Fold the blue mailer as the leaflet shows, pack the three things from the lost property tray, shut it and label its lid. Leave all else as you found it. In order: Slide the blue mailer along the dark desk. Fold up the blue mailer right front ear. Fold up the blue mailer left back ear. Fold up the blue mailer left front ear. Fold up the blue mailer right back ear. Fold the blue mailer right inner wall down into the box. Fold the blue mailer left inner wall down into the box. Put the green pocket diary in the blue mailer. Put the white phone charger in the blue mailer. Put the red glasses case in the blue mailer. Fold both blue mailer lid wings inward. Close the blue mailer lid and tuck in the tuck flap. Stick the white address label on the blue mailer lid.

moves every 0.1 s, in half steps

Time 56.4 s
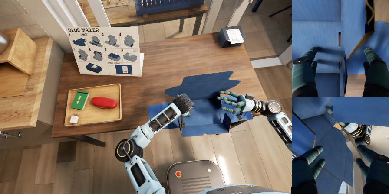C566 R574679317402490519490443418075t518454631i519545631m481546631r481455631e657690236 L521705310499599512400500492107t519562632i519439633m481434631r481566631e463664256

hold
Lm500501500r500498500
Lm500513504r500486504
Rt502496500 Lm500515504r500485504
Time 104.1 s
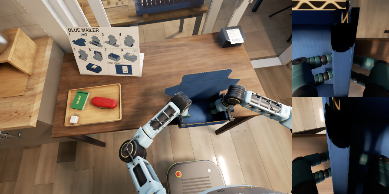C566 R578710314499600500400499492004t519489606i519509606m481509606r481490606e644664276 L521711308501600501400501490006t519512607i519490606m481490606r481512606e467668256

hold
R499512496i500492493m500491492r500509493 L503518499t500498499i500504498m500504498r500494498
R500508494t500504497i500493494m500492493r500508494 L503512499t500496498i500506496m500506496r500492496
R498504493m500492494r500507495 L501506498
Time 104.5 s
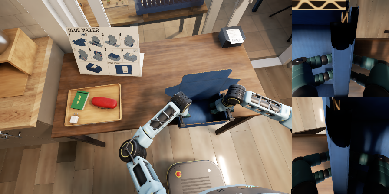C566 R578710314499600500400499492004t519489606i519509606m481510606r481490606e644664276 L521711308501600500400501491005t519512606i519491606m481491606r481511606e467668256

R498498493499498497500t500503497i500494495m500493494 L501498498r500492495
R498494493 L501492498
R498490493t500503498m500493495r500507495 L501486498i500506495
R498486493i500494495 L501482498t500496497
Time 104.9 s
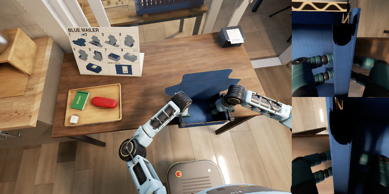C566 R578710313499600500400499491005t519489606i519510606m481510606r481489606e645664276 L521709308500600500400500491005t519512607i519491606m481490606r481511606e466667256

R497484495r500507495 L501482496m500506495
R499484497 L503484497
R499488497i500494495 L503486499
R499492497m500494495
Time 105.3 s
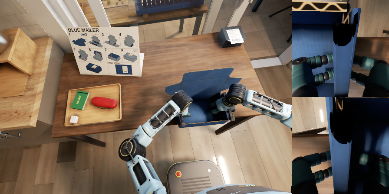C566 R578707313499600499400499492005t519489606i519510606m481510607r481489606e645663277 L521707308500600500400500491005t519512607i519491606m481490606r481511606e466666256

hold
hold
hold
hold
B506504498
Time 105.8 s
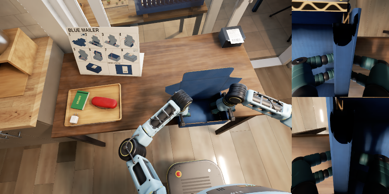C566 R578707313499600499400499492005t519489606i519510606m481510607r481489606e645663277 L521707308500600500400500491005t519512607i519491606m481490606r481511606e466666256

B516511495
B528518492
B538524489
B546528487
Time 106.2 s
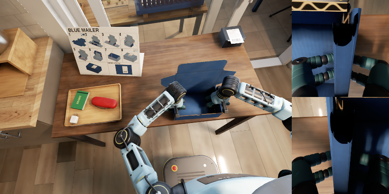C566 R571707325499600499400499494005t519489606i519510606m481510607r481489606e638663285 L514707321500600500400500494005t519512607i519491606m481490606r481511606e460666269

B550531485
B551532485
B549531485
B545528486
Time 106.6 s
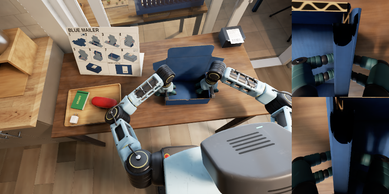C566 R561707345499600499400499499005t519489606i519510606m481510607r481489606e627663302 L504707344501600500400501498005t519512607i519491606m481490606r481511606e447666293

B538524488
Rt500502498 B529519491
B518512495
hold
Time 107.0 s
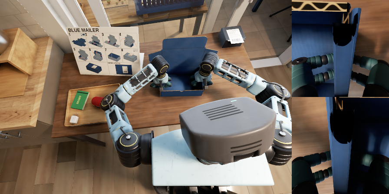C566 R556707355500600499400500501005t519489606i519510606m481510607r481489606e620663312 L499707356501600499400501500005t519512607i519491606m481490606r481511606e440666308

hold
hold
hold
hold
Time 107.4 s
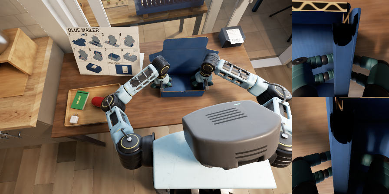C566 R557707354499600499400499501005t519489606i519510606m481510607r481489606e620663312 L500707354500600500400500500005t519512607i519491606m481490606r481511606e440666308

R496500501
hold
hold
R499506498 L501504496
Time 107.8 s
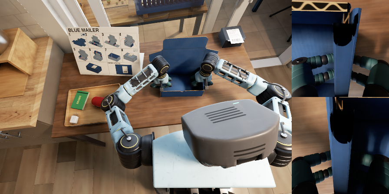C566 R557707354499600499400499501005t519489606i519510606m481510607r481489606e620663312 L500707355500600500400500500005t519512607i519491606m481490606r481511606e440666308

R496512499503498497500 L500512498
R496518499 L500520498
R496518499503496497500 L500520498502500500500
hold
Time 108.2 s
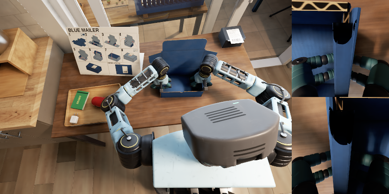C566 R557710355500600500400500500005t519489606i519510606m481510607r481489606e620663312 L500710355500600500400500500005t519512607i519491606m481490606r481511606e440667308

R497506497r500507494 L500506498
Lt500497498
Rm500494496
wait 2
Rt500501499i500497498m500497498r500504497 Lt500498499i500503498m500503498r500496498
Rt500501500i500501500m500500499r500501500 Lt500500499i500500501m500501500r500501500
Rt500498500i500502500m500502500r500498500 Lt500502500i500498500m500498500r500502500
Rt500496500i500504500m500504500r500496500 Lt500504500i500496500m500496500r500504500
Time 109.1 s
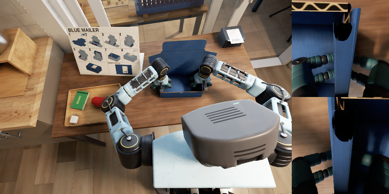C566 R557710355500600501400500500007t519488607i519512607m481511607r481488607e620664312 L500710355501600501400501500007t519513607i519490607m481490607r481512607e440667308

Rt500490500i500510500m500511500r500490500 Lt500510501i500488500m500489501r500509501
Rt500490501i500511501m500512501r500488501 Lt500511501i500488501m500488501r500511501
Rt500493502i500508502m500509502r500492502 Lt500507501i500491501m500491501r500508501
Lt500502501m500495501r500504501
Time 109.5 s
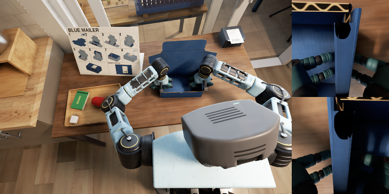C566 R557710355500600501400500499027t519478608i519521608m481521608r481478608e619664312 L500710355501600501400501500028t519523608i519479608m481479608r481522608e440667308

Ri500502501 Li500498501
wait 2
R499498498 L500498498
R499490498e495488503 L500488498e503486503
R499474498e495472503 L500472498e503472503
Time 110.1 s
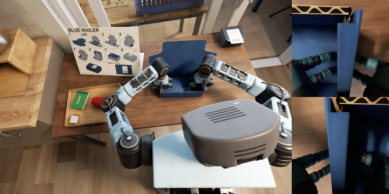C566 R556709355500600501400500499029t519477609i519523609m481523609r481477609e619663312 L500709355500600500400500500030t519523609i519477609m481477609r481523609e440667308

R500456500e495456503 L500456498e503456503
R500440498e497448503 L500442498e503448503
R500436498e497444503 L500436498e503444503
R500440498e497444503 L500438498e503444503
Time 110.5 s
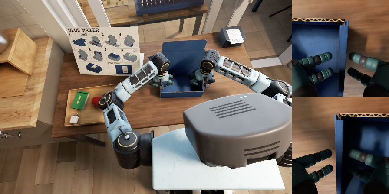C566 R556700355501600501400501499029t519477609i519523609m481523609r481477609e619655312 L500700355500600500400500500030t519523609i519477609m481477609r481523609e440659308

R500444498e498446501 L500444498e501446502
R500446498e498448501 L500448498e502448500
R500448498e498448501 L499448498e502448500
R500446498e498448501 L499446498e502448500
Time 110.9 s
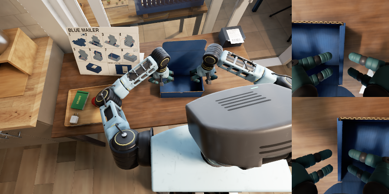C566 R556691355501600501400501499029t519477609i519523609m481523609r481477609e619646312 L500690355500600500400500500030t519523609i519477609m481477609r481523609e440650308

R500448498e498448501 L499446498e502448500
R499446498e498448501 L500448498e503448503
R499450498e498450501 L500450498e504448501
R500448498e498448501 L500448498e503448503
